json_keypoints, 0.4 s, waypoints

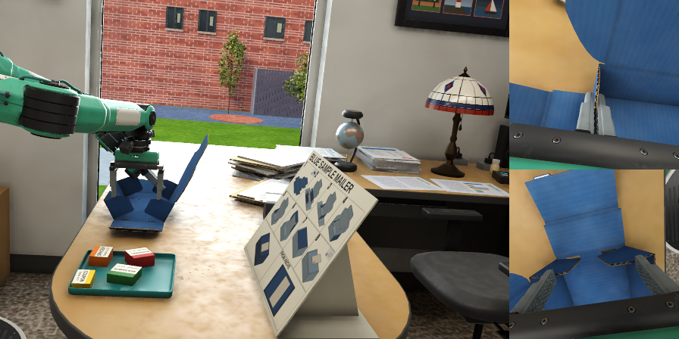R 594 -100 81, 2 0 -100, -99 12 -2, 110. L 662 107 47, 72 -9 -68, -13 -99 0, 2. Base. Camera 629 -1559 502, 19 96 -22, 98 -17 9
{"right": {"points": [591.2, -100.0, 201.4, 658.1, -108.4, 82.7, 529.1, -92.5, 80.1]}, "left": {"points": [575.2, 118.6, 128.6, 660.7, 96.2, 46.7, 663.6, 118.4, 46.6]}, "base": [0.0, 0.0, 0.000]}

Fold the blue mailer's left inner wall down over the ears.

{"right": {"points": [603.1, -100.9, 187.8, 643.5, -104.1, 67.7, 562.2, -97.8, 67.9]}, "left": {"points": [575.2, 117.1, 129.7, 658.3, 76.8, 47.3, 666.0, 136.7, 47.9]}, "base": [0.0, 0.1, 0.000]}
